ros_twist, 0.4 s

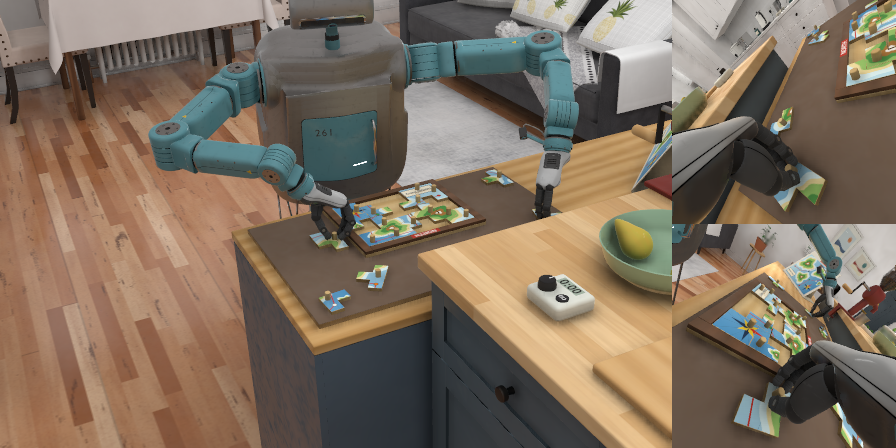R 531 -95 35, 0 4 -100, 7 100 4, 13, tips 15 34 123, 24 62 125, 6 62 125. L 579 389 36, 0 0 -100, -87 50 0, 5, tips 15 -34 125, 25 -55 126, 7 -55 126. Base. Camera 2191 -370 968, -87 15 -48, 20 98 -6

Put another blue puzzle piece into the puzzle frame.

right_twist: {linear: {x: 0.000, y: -0.001, z: 0.013}, angular: {x: 0.00, y: 0.00, z: 0.00}}
right_gripper: {position: 0.022}
right_thumb: {thumb_x: 0.000, thumb_y: -0.008, thumb_z: 0.000}
right_index: {index_x: 0.000, index_y: 0.000, index_z: 0.000}
right_middle: {middle_x: 0.000, middle_y: 0.000, middle_z: 0.000}
left_twist: {linear: {x: 0.000, y: 0.000, z: 0.010}, angular: {x: 0.00, y: 0.00, z: 0.00}}
left_gripper: {position: 0.000}
left_thumb: {thumb_x: 0.001, thumb_y: -0.015, thumb_z: -0.002}
left_index: {index_x: -0.002, index_y: -0.007, index_z: -0.002}
left_middle: {middle_x: 0.000, middle_y: 0.011, middle_z: -0.003}
cmd_vel: {linear: {x: 0.000, y: 0.000}, angular: {z: 0.000}}
